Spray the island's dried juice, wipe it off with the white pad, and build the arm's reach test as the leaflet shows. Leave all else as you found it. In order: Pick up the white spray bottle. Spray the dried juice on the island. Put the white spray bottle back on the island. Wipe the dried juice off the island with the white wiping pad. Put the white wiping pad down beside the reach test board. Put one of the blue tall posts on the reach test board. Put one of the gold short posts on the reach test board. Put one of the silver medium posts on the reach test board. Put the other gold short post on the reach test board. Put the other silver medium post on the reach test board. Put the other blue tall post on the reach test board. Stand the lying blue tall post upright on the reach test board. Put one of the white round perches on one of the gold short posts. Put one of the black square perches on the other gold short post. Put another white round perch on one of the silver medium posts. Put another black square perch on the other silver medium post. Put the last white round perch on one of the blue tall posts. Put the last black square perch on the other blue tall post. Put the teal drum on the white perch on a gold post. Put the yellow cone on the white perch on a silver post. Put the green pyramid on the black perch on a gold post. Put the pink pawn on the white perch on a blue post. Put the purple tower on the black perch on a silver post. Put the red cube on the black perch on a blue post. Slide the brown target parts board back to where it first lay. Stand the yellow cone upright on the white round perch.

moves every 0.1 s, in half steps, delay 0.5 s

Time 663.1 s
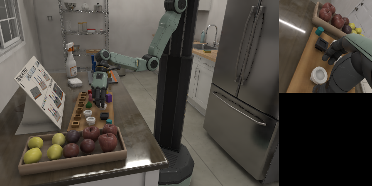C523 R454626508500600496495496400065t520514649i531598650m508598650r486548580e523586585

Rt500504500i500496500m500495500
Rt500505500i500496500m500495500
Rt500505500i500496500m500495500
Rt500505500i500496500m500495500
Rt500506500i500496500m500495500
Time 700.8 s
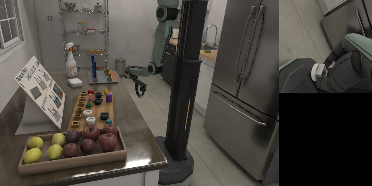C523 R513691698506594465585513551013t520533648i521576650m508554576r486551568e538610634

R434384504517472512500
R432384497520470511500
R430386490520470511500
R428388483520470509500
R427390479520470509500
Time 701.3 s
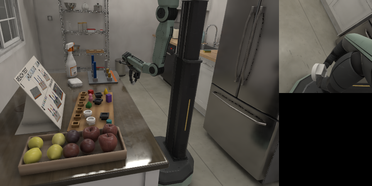C523 R495660705496599483569515571013t520533648i521576650m508554576r486551568e540610630

R423392471520470509500
R421396464521470507500
R419402457519472506500
R416408448519472506500
R415414439518474508500
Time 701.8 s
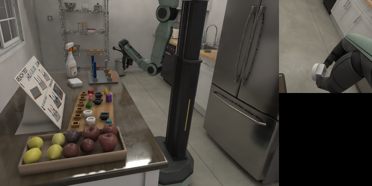C523 R476628704489599500545505589013t520533648i521576650m508554576r486551568e535610631

R415420431516476509500
R416430422514478509500
R416438414514480509500
R419448407511482510500
R422456402508484513500
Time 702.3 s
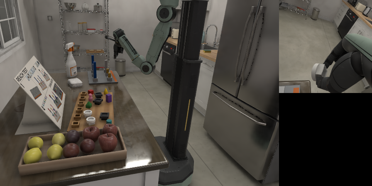C523 R454600694481597516519488597013t520533648i521576650m508554576r486551568e522607631

R429468393506486514500
R436478387504488514500
R441490382501490515500
R446500380499492516500
R457514379494494517500
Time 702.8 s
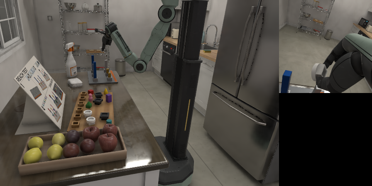C523 R430581672469592525502474597013t520533648i521576650m508554576r486551568e507602624

R466526378492496518500
R477542377491496520500
R488556381489498522500
R499572391484502522500
R511584401483504522500
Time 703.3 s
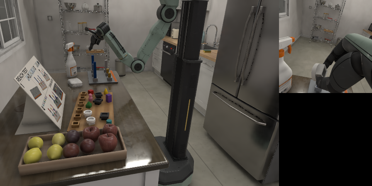C523 R412575641454585525496470595013t520533648i521576650m508554576r486551568e502599610

R523598415481506521500
R533610431479508520500
R541618452480508517500
R543618470481510513500
R534598486487508508500
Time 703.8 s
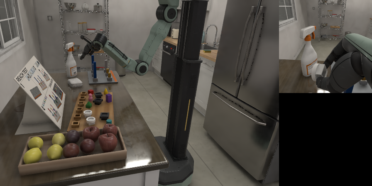C523 R405588607438576518501478598013t520533648i521576650m508554576r486551568e508600600

R522574497492504504500
R512542502496502501500
Rt502512497i502487496
R500500500t502511498i502488497
Rt501506499i500493498r500501499
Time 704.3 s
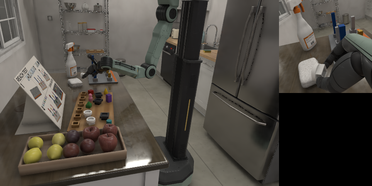C523 R414618589426566511512496599013t520533648i521576650m508554576r486551568e522606601

R500500500t500505499i500494499r500501500
R500506500t501506499m500500501r500500501
R500516500
R500522500
R500522500
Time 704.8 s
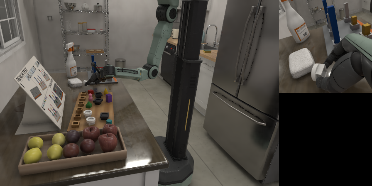C523 R417628589424565511514500599013t521533648i521576650m508554576r486551568e526607603

R502514501
hold
hold
hold
Rt500504499i501496499
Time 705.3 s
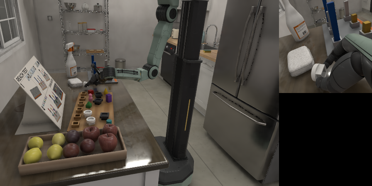C523 R417631589425565511514500599014t521532649i520577650m508554576r486552568e526607603

R500502500t500501500i500499500
Rt500499500i500501500
hold
Rt500499500i500501500
R497498501t500499500i500501500
Rt500495500i499504500
